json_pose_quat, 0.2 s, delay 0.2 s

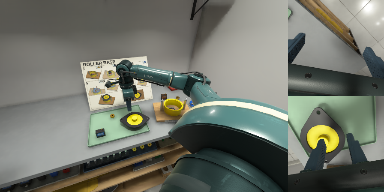R 466 -362 101, -1 0 -100, 84 -55 0, 40. L 443 98 324, 0 0 -100, 0 100 0, 110. Base. Head -48 35. Camera 88 -65 495, 55 -61 -57, -74 -67 0
{"right": {"position": [0.466, -0.362, 0.101], "rotation": [0.000, 0.879, 0.476, -0.004], "gripper": 0.040}, "left": {"position": [0.443, 0.098, 0.324], "rotation": [0.000, 0.000, -1.000, 0.000], "gripper": 0.110}, "base": [0.000, 0.000, 0.000], "head": [-0.835, 0.609]}

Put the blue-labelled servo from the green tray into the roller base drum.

{"right": {"position": [0.477, -0.264, 0.092], "rotation": [0.000, 0.863, 0.505, -0.002]}}
